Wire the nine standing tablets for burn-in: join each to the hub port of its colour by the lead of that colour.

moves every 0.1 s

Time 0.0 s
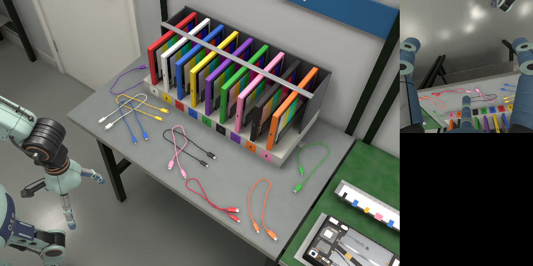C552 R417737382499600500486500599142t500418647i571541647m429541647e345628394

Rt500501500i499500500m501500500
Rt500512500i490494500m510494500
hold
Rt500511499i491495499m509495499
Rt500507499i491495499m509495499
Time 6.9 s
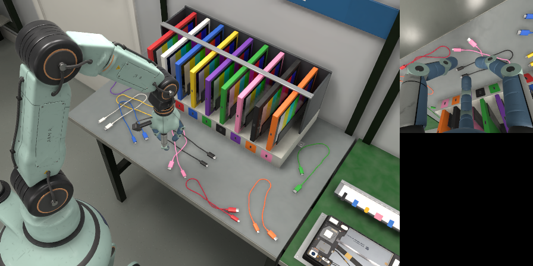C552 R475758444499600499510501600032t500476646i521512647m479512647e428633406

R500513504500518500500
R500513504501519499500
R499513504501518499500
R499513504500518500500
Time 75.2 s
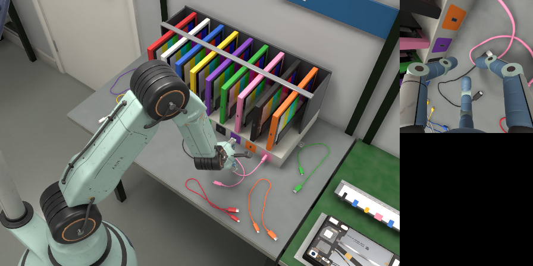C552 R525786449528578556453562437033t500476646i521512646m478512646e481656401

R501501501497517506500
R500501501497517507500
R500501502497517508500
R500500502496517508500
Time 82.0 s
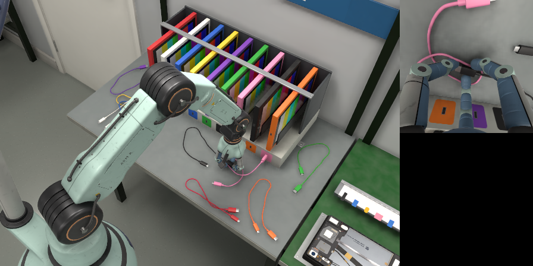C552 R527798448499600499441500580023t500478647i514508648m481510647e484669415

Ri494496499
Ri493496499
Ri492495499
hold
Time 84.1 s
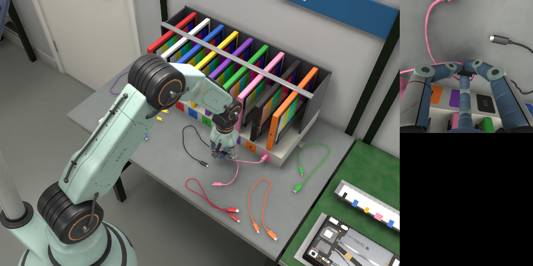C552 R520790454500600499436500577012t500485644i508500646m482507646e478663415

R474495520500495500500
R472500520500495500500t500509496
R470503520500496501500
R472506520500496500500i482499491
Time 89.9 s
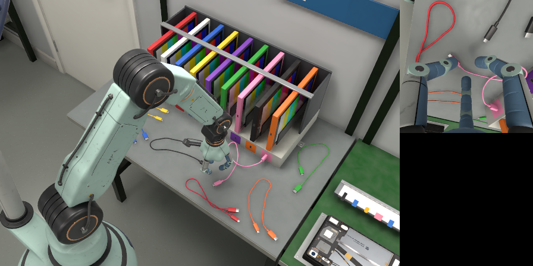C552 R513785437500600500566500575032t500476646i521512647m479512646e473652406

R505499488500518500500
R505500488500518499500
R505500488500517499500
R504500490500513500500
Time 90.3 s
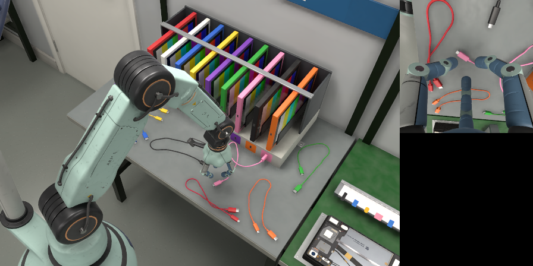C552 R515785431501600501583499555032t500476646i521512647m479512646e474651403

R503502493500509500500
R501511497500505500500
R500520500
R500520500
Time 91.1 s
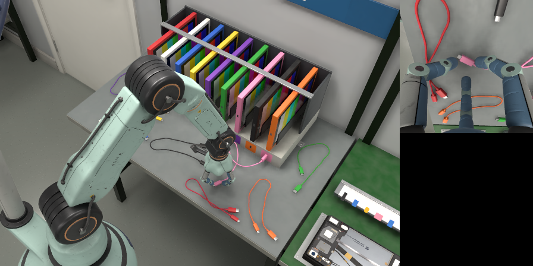C552 R516793430500600501588499548032t500476646i521512647m479512646e478656405

hold
R500501500t500497501i503502500m498502501
R499503501500501500500
R498505501t500497500
R499506501500501500500i501501500
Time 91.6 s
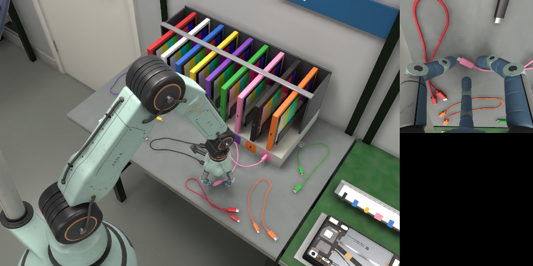C552 R515795430500600500588499547038t500473647i524513647m477514647e479656406

R500506500m499500500
R500505500
R500505500
R500505500
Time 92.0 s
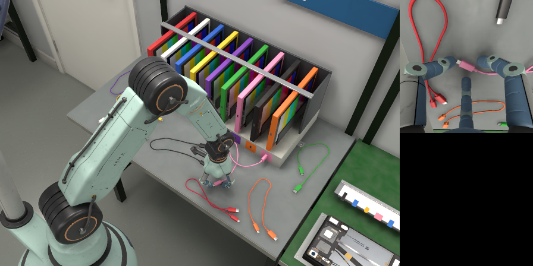C552 R515797430500600500588499547038t500473646i524514647m477513647e480658407

hold
R500502500
R500503500
R500503500
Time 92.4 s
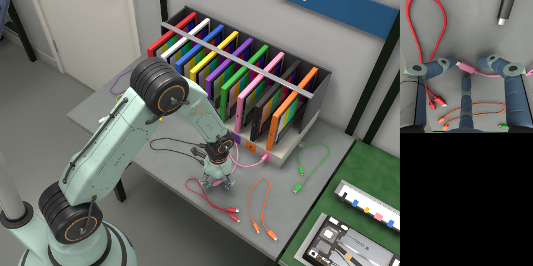C552 R515798430500600501588499547038t500473646i524514647m477513647e480659407

R500502500
R500502500
R500503500
R500500500
Rm500501500
hold
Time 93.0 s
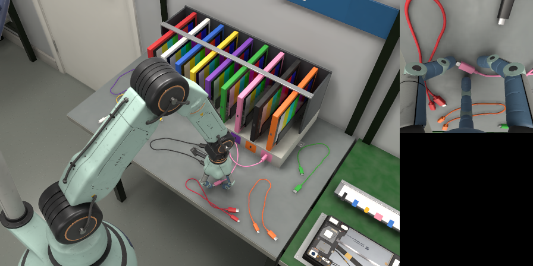C552 R515798430501600500588499547038t500473646i524514647m477514647e481659407

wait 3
Rt500504500i495497500m504497500
hold
Rt500504500m504497500
Rt500504500i495497500m505497500
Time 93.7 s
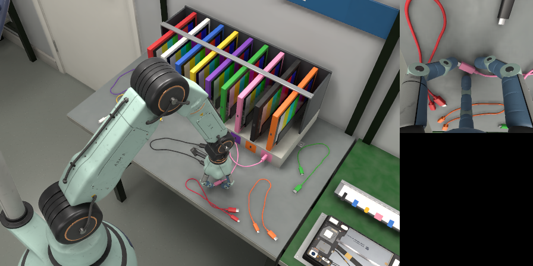C552 R515798430500600501588499547030t500476646i520511647m480511647e481659407

Rt500504500i495497500m505497500
Rt500504500i495497500m505497500
Rt500504500i495497500m505497500
Rt500504500i495497500m505497500
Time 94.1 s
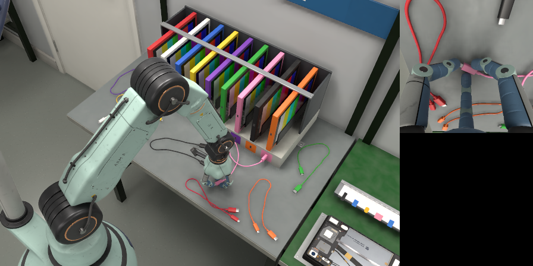C552 R515798430501600501588499547019t500481646i514508647m485508647e481659407

Rt500505500i495497500m505497500
Rt500501500i498499499m501499499
Rt500504498i493496496m507496496
Rt500505497i492496495m508496495
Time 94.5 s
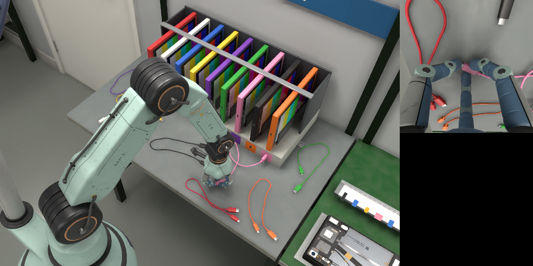C552 R515798430500600501588499547014t500483647i512507647m487507647e480659407

Rt500507497i491495495m510495495
Ri490495496
Ri490495495m511496495
R500502500t500504498i489495494m511495494
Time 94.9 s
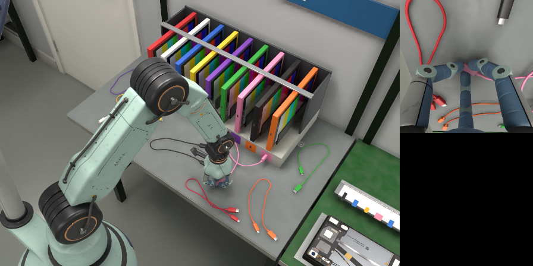C552 R515798430500600501588499547009t500487645i512505646m488505646e480659407

Rt500505498i488495494m513495494
Rt500506497i487495493m513494493
Rt500507497i486494493m515494493
Ri485494492m515494492
Rt500509496i484493491m516493491
R500500500
R500496500
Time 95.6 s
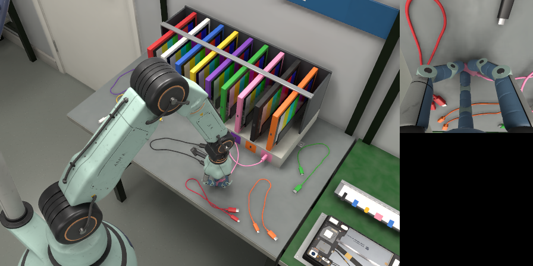C552 R515798430500600500588499547008t500488645i511504646m488504646e480659407

R500492500500501500500
R499491500500503500500
R499492500500505500500
R499494500500508500500
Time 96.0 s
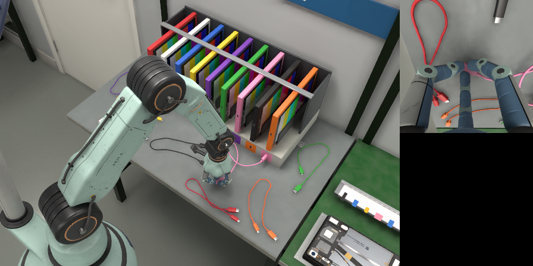C552 R515795430500600500590499543008t500488645i511504646m488504646e479657406

R499495500500510500500
R498496500500511500500
R497497500500512500500
R497498500500513500500
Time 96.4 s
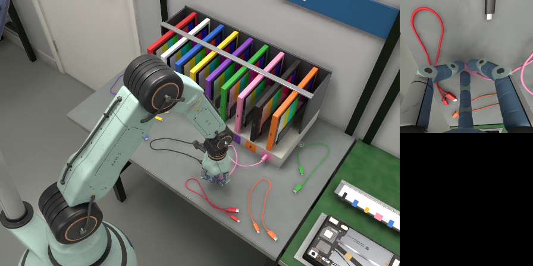C552 R514793430501600500596499528008t500488645i511504646m488504646e477655406

R498498500500514500500
R498498500500515500500
R498498501500516500500
R498498501500516500500
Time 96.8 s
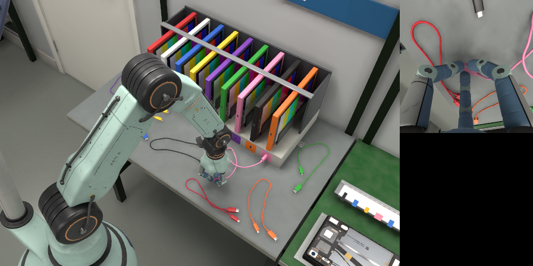C552 R513792430501600500600499505008t500488645i511504646m488504646e476654406

R498498500500517500500t500509495i484493491m517494491
R498499500500517500500
R498500501500517500500
R498500501501518500500
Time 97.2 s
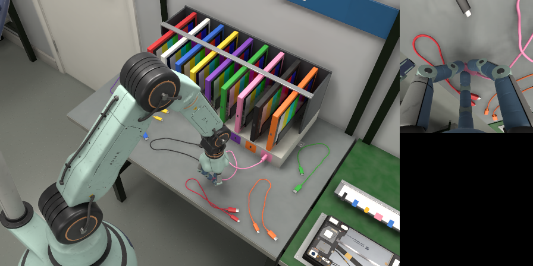C552 R512792430501600499598499479008t500488645i511504646m488504646e476654406

R498500500501517500500
R499501500500517500500
R499502500500517501500
R498502500500516501500
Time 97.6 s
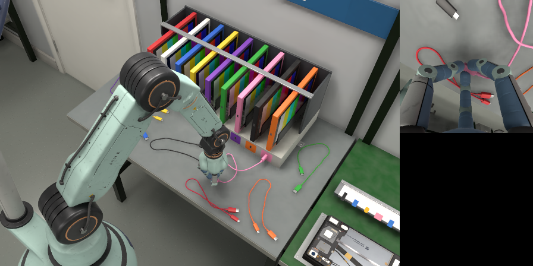C552 R512792430500600500589500454008t500488645i511504646m488504646e476654406

R499502500500515500500
R499502500500514499500
R499502500500514500500
R499503500500513500500
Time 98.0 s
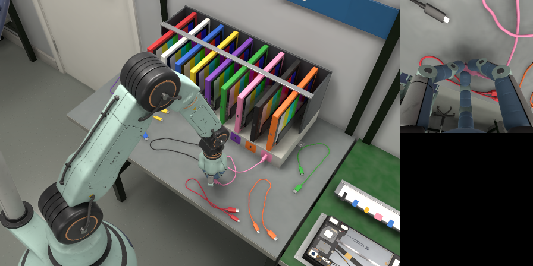C552 R511793430501600499577499436008t500488645i511504646m488504646e476654406

R500504500500512500500
R500504500500510500500
R500503500500509500500
R499503500500508500500
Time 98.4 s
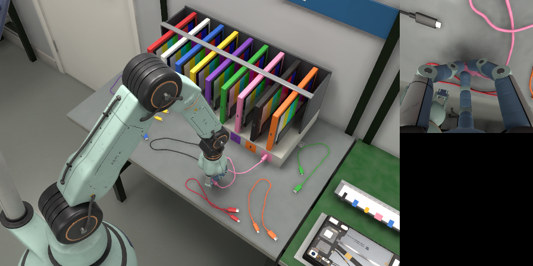C552 R511795430500600499565499424008t500488645i511504646m488504646e477655407

R499504500500505500500
R500506500
R500507500
R500506500
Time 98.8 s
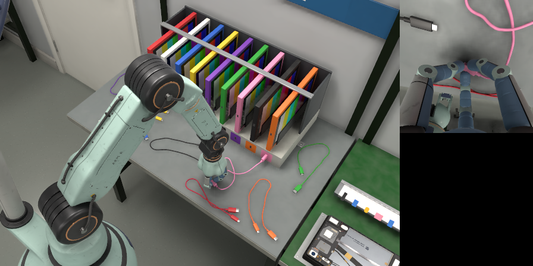C552 R511797430500600499562499421008t500488645i511504646m488504646e478657408

R500504500
Rt500510494i483494491
hold
hold
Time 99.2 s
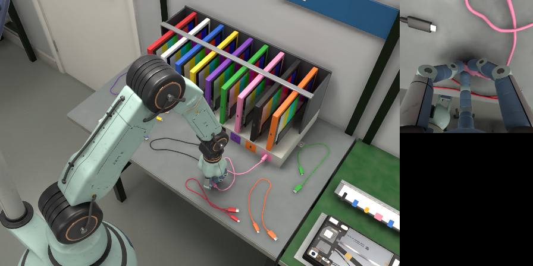C552 R511798430500600499562499421008t500488645i511505646m488505646e478658408

hold
Rt500506497i490496495m510496495
Rt500501499i498499499m502499499
Rt500498500i501501500m499501500
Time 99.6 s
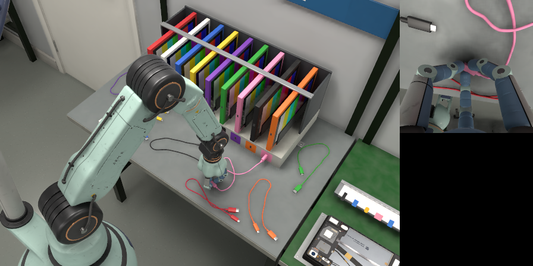C552 R511798430500600499562499421010t500487645i512505647m487505646e478658408

Rt500496500i503502500m497502500
Rt500491501i508505500m493505500
Rt500491501i510507499m491507499
Rt500493501i507505500m494505500
